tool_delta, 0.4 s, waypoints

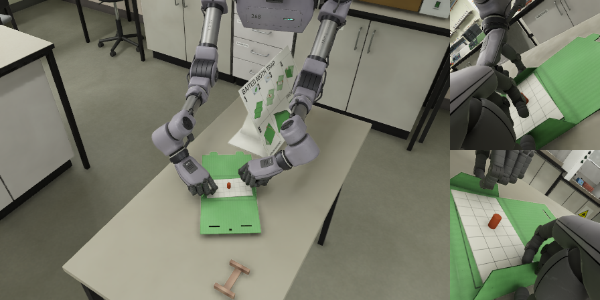R -63 921 821, 15 99 -7, 71 -16 -68, 16, tips 16 25 108, 23 69 109, 5 45 81, -11 40 66, -27 37 59. L 94 899 840, -25 97 -1, 97 25 3, 11, tips 15 -28 109, 22 -64 109, 5 -43 74, -11 -40 67, -27 -37 60. Base. Camera 921, 1 67 75, 100 -1 0

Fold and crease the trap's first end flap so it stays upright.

R501500500500500500500t499498501i500500500m500498499r500500500l500500500 L501498502501500500498t500498499i500501500m500499500r500500500l500500500 B500500500
